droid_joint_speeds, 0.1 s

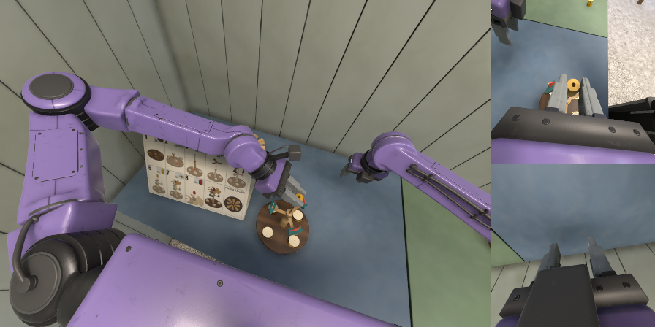R joints 76 59 98 111 -82 -97 -92, 525 -240 172, 26 -3 -96, 10 100 0, 49. L joints 110 43 68 130 108 30 -33, 341 -54 270, -7 -77 -64, -100 9 0, 23. Torso joints 827. Base. Head 17 56. Camera 118 21 711, 54 16 -83, 29 -96 0

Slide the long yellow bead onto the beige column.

[0.00, 0.00, 0.00, 0.00, 0.00, 0.00, 0.00, 0.48, -0.15, -0.08, -0.19, -0.04, -0.19, -0.23, 0.07, 0.83, 0.000, 0.000, 0.000, 0.00, 0.00, 0.00]
